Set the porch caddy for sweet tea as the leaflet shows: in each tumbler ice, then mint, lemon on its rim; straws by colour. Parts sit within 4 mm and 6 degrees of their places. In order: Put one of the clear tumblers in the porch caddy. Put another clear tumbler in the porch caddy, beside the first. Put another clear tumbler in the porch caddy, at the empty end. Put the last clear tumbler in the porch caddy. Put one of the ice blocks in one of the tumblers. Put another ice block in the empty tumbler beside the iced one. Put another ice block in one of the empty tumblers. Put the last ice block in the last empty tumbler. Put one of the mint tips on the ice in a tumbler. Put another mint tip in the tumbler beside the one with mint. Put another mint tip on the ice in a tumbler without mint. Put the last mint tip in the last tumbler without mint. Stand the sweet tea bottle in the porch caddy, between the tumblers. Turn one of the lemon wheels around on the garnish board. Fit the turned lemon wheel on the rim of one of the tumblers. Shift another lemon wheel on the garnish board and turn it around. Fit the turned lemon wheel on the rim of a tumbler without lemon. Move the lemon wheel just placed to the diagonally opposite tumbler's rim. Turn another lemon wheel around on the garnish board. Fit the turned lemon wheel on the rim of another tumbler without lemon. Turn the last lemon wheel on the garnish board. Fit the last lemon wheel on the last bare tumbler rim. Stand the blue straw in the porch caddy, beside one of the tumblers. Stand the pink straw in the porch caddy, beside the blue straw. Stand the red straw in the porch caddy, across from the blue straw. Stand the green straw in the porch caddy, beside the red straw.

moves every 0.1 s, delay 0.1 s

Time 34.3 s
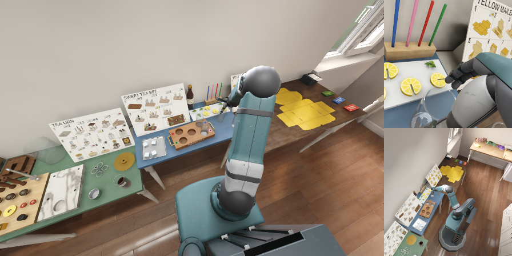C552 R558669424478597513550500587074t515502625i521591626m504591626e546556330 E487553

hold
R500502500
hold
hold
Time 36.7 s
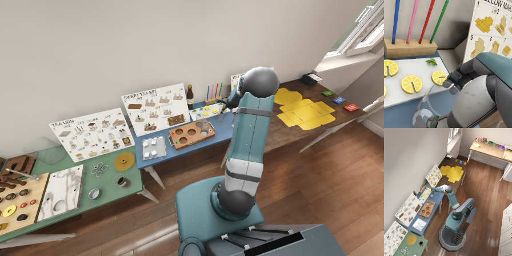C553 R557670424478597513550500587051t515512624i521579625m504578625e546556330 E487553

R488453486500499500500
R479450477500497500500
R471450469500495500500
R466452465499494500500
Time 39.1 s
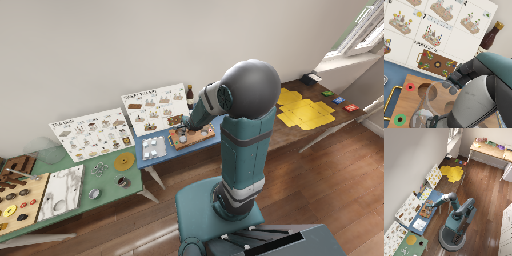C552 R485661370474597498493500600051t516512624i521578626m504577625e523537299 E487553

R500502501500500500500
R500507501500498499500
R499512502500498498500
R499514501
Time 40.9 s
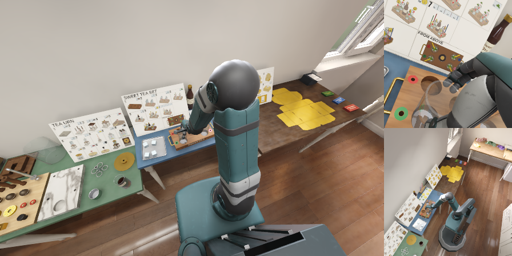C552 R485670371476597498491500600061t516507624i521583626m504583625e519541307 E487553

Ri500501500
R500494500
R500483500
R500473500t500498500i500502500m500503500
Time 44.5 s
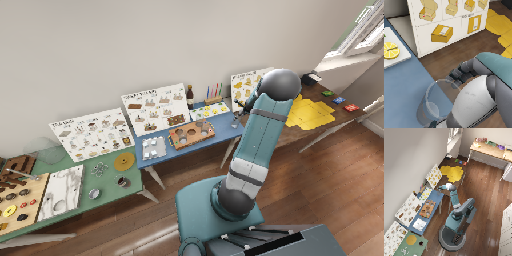C552 R584674408470595507572517567074t515502624i521591626m504591625e557555326 E487553

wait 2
Rt500505500i500497500m500495500
hold
Rt500505500i500496500m500495500
Rt500504500i500496500m500495500
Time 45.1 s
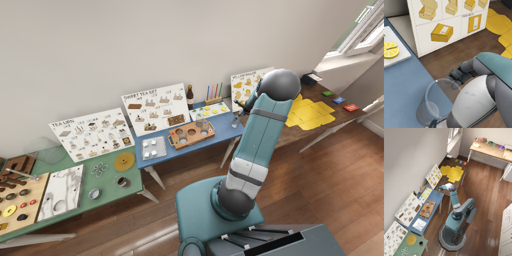C552 R584674408470595507572517567068t515505624i521589626m504588625e557556327 E487553

Rt500504500i500496500m500495500
Rt500504500i500496500m500495500
Rt500504500i500496500m500495500
Rt500504500i500496500m500495500
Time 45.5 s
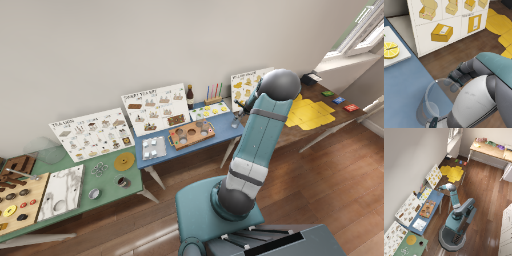C552 R584674408470595507572517567059t515510624i521584626m504582625e557556327 E487553

Rt500499500i500495500m500495500
Ri500495500m500500499
Rt500503500i500499500m500499500
Rt500511499i500497499m500498499
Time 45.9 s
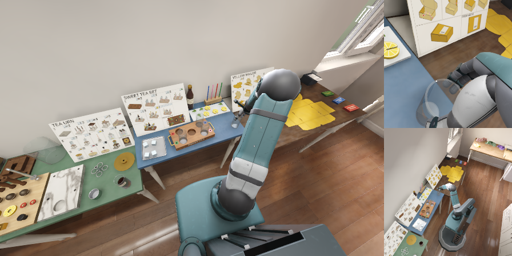C552 R584674408470595507572517567055t515509624i521580626m504579625e557556327 E487553

Rt501517498i499493499m500495499
Rt501517498i499490499m500494499
R500495500t501517498i499489499m500492499
R499486500
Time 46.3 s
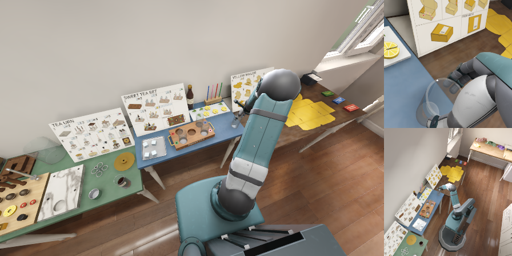C552 R584674408470595507572517567052t515513624i521580625m504579625e557556327 E487553

R497473499
R492461497500499500500
R482454492500497500500
R469451487500495500500
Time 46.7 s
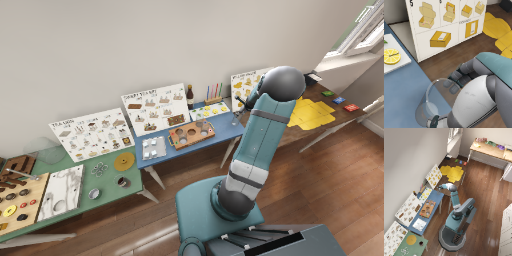C552 R582664408470595507572517567052t515513624i521580625m504579626e554551321 E487553

R459451484500493500500
R452455483500492500500
R447459483499491500500
R444463483499489501500
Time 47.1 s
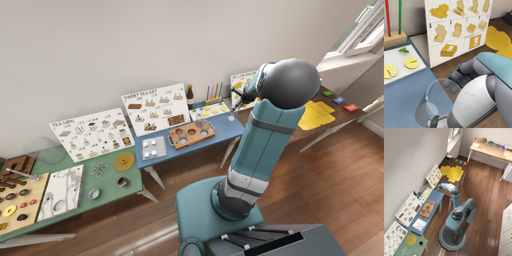C552 R567644401470595505565516574052t515513624i521580626m504579626e545540306 E487553

R440468484499488500500
R436474485499487500500
R433482486499485501500
R431491489500484500500
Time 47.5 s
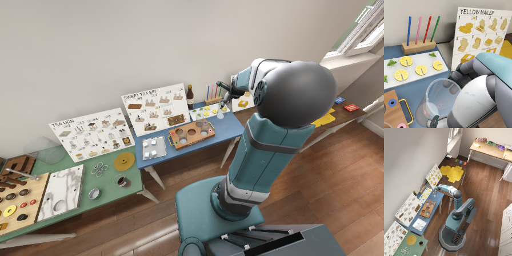C552 R544631394470595500552517584052t515513624i521580626m504578626e537534291 E487553

R429501491500484501500
R429510493500484501500
R430519495500484501500
R432527497500485501500
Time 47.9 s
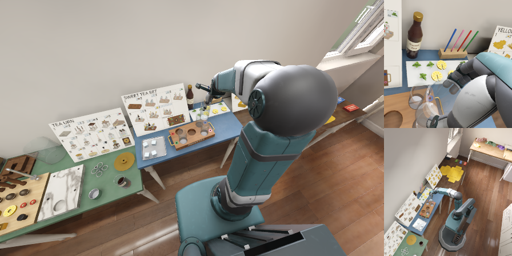C552 R516630390471595493531517593052t515513624i521580626m504578626e533534288 E487553

R435534499499486501500
R439539500500487501500
R446542501500489501500
R455544501500491501500t500516498i500489499
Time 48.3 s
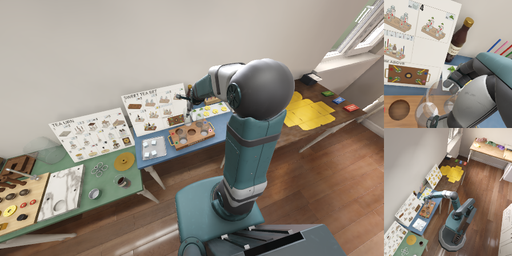C552 R491644389473595486512517598052t515513624i521580626m504578626e526537299 E487553

R467540501500494501500
R481532500
R491520499501499501500
R497509499
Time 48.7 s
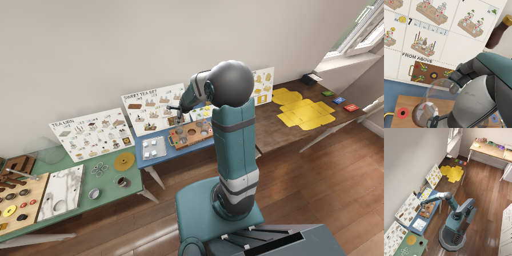C553 R478660389474595483503518598052t515513624i521580626m504578626e518544311 E487553

hold
hold
hold
R500501500501498499500
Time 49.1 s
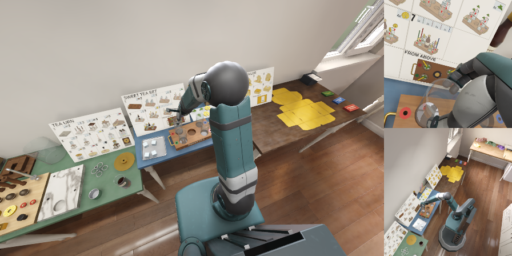C552 R477663389474595484502517599052t515512624i521580626m504579626e517545313 E487553

R500502499502497499500
R500506499502497499500
R500509499
R500511500
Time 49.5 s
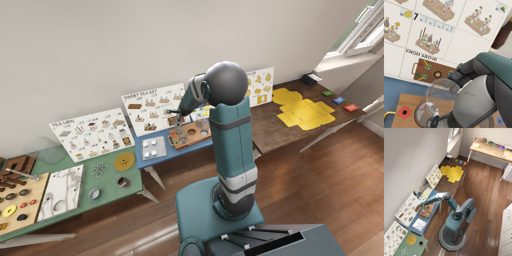C552 R477664389475596485499515599052t515512624i521580626m504579626e517545314 E487553

R500512500
R500512500
R500510500
R500506500
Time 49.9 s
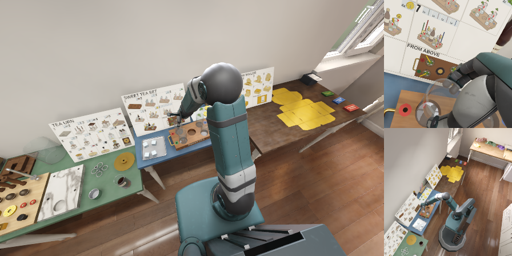C552 R477669389476596485499515599052t515512624i521580626m504579626e515547317 E487553

hold
hold
hold
Rt500508499i500495499m500496499
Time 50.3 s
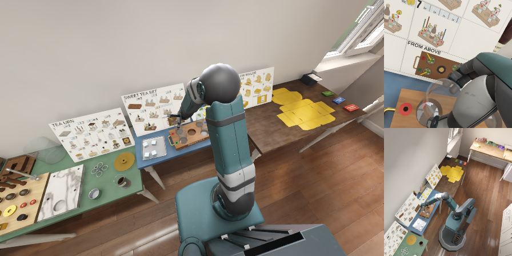C552 R476671389476596485499515599052t515512624i521580626m504579626e515548318 E487553

Rt500501500i500499500m500499500
Rt500498500i500502500m500502500
Rt500496500i500504500m500505500
Rt500492500i500509500m500510500
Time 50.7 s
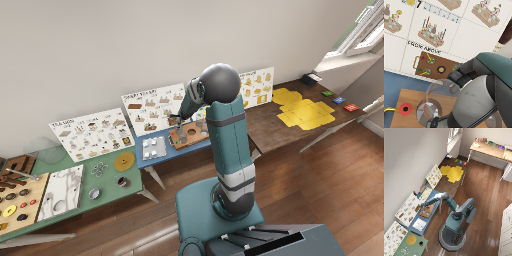C552 R476671389476596485499515599056t515510624i521581626m504580626e515548318 E487553

hold
Rt500497500i500504500m500505500
hold
R500496500
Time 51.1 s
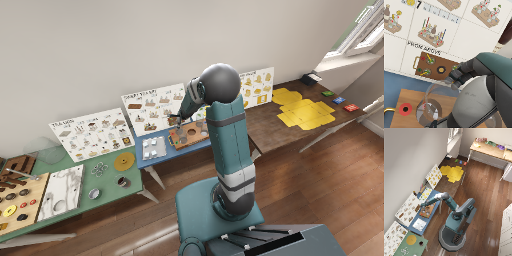C552 R476671389475596485499515599070t515504624i521589626m504589626e515548318 E487553

R500488500
R500480500
R501475499
R500475500
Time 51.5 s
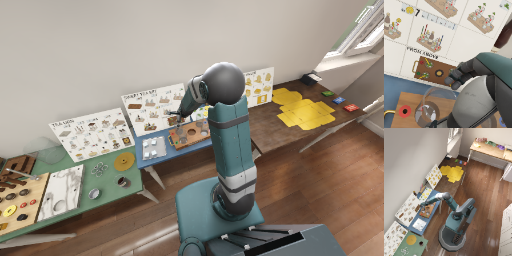C552 R476665389475596485499515599070t515504624i521589626m504589626e516546315 E487553

R500478500
R500485500
hold
hold
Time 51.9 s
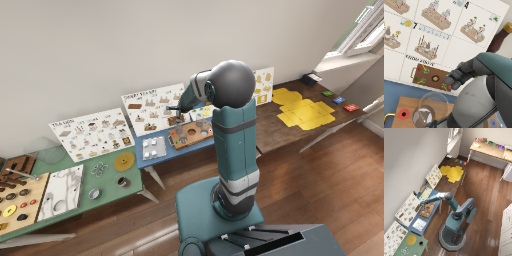C552 R477657389475596485499515599070t515504624i521589626m504589626e519542309 E487553

hold
Ri500501500m500499499
Rt500497500i498505500m500486495
Rt500491501i496511500m501465480
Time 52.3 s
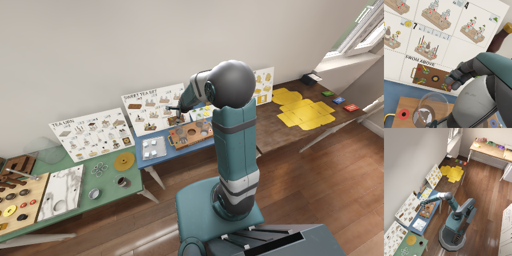C552 R477657389476596485499515599069t515504624i521589626m504588625e519542309 E487553

Rt501486499i495514498m502460463
Rt501487498i496511498m502471460
hold
Rt500496499m501497488
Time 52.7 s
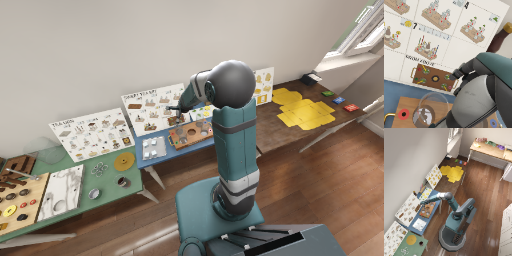C552 R477657389476596485499515599070t515490623i516605624m506545585e519542309 E487553

Rm500499494
Rm500500495
R498495499500499500500t500517502i500489502
R496488498501497499500
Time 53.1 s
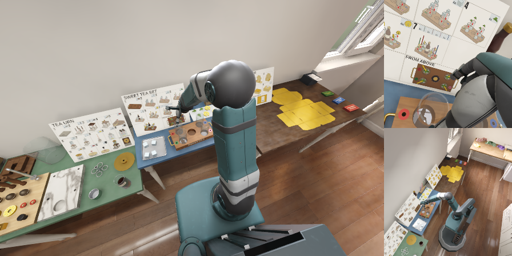C552 R477657389476596485499515599071t515488623i515605624m506543575e519542309 E487553

R489489494502494498500t500514501i500487501
R480498489503489498500t500510500i500489500
R471511484504485497500t500510500i500490500
R463524480504481496500t500511500i500490500
